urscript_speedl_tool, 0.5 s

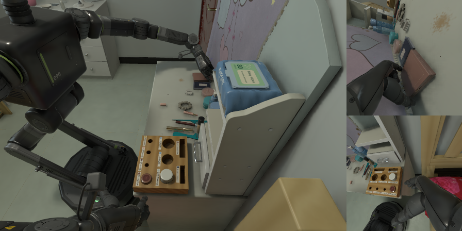R -126 475 189, -27 62 74, 86 49 -10, 96, tips 15 -12 123, 21 106 124, 4 106 125, -13 107 122, -28 104 102. L 215 621 963, 59 81 2, -3 0 100, 59, tips 15 2 125, 15 -99 125, 6 -43 74, -10 -40 66, -21 -39 60. Base. Camera 639, 0 71 71, 100 0 0

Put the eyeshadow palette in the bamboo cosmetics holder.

speedl(in_tool([0.000, 0.000, 0.000, 0.00, 0.00, 0.00]), a=5) # right
rq_move(0) # right
set_thumb([0.000, 0.000, 0.000]) # right
set_index([0.000, 0.000, 0.000]) # right
set_middle([0.000, 0.000, 0.000]) # right
set_ring([0.000, 0.000, 0.000]) # right
set_little([0.000, 0.000, 0.000]) # right
speedl(in_tool([0.001, -0.006, 0.000, 0.00, 0.00, 0.00]), a=5) # left
rq_move(116) # left
set_thumb([0.000, -0.016, 0.000]) # left
set_index([0.000, 0.000, 0.000]) # left
set_middle([0.000, 0.000, 0.000]) # left
set_ring([0.000, 0.000, 0.000]) # left
set_little([0.000, 0.000, 0.000]) # left
set_base([0.000, 0.000, 0.000])
